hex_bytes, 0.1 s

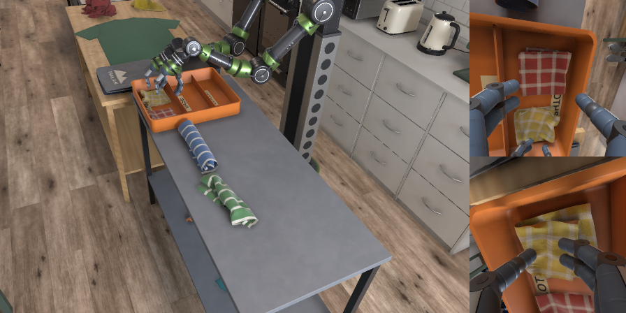R -356 1014 1694, -30 95 -10, 90 31 29, 28, tips 0 -23 146, 12 22 147, -12 22 147. L -259 932 1510, -22 97 -10, -88 -24 -42, 71, tips 0 45 146, 12 -44 147, -12 -44 147. Base. Camera 1083, 4 65 76, 100 -5 0

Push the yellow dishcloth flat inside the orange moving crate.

7F280078F7E77EB7E5B608007E88008008208018008188018008008008008008006DF800800800800800800800800800800800800
